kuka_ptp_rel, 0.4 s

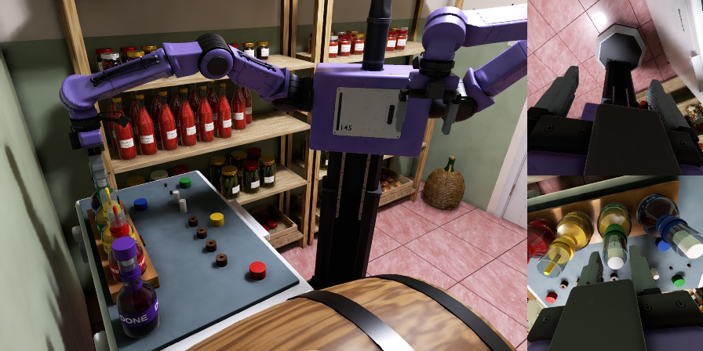R joints 130 33 -51 54 49 -87 12, 422 -708 1096, 0 0 -100, -75 -66 0, 38. L joints 155 39 65 122 -7 -103 101, 321 102 1239, 0 0 -100, 0 -100 0, 94. Torso joints 823. Base. Camera 1154 -123 1522, -87 -16 -47, -18 98 0

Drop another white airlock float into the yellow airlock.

R: PTP_REL {A1 4.31, A2 -2.03, A3 -2.32, A4 3.18, A5 -0.65, A6 -1.30, A7 0.30}
